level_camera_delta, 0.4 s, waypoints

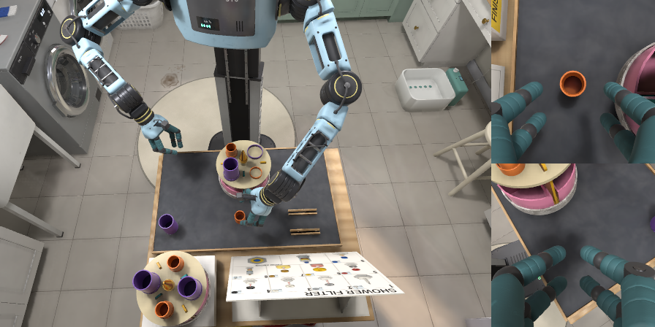R -258 867 528, 46 85 -26, -50 0 -87, 14, tips 19 -15 131, 19 15 131, -19 15 131, -19 -15 131. L -6 938 324, -44 90 -1, -4 0 100, 60, tips 19 38 131, 19 -38 131, -19 -37 131, -19 38 131. Base. Camera 1034, -1 88 47, 100 1 0

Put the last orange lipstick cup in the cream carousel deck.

R500500500500500500501t500500500i500500500m500501500r500499500 L494536501499498500488t500494500i500506500m500505500r500495500 B500500500
